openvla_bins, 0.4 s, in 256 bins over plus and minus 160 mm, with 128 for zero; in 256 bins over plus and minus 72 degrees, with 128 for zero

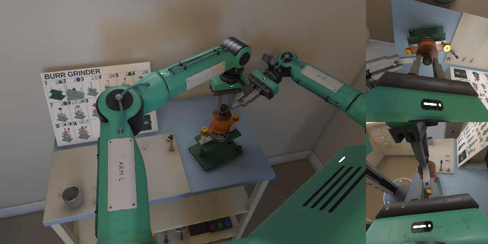R 215 -75 922, -77 64 1, -51 -63 59, 17. L 142 -55 881, -3 69 72, -97 15 -19, 32. Base. Camera 841, 3 -70 -71

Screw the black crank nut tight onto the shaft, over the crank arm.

128 128 128 128 128 128 0 127 128 128 130 70 67 73 128 128 128
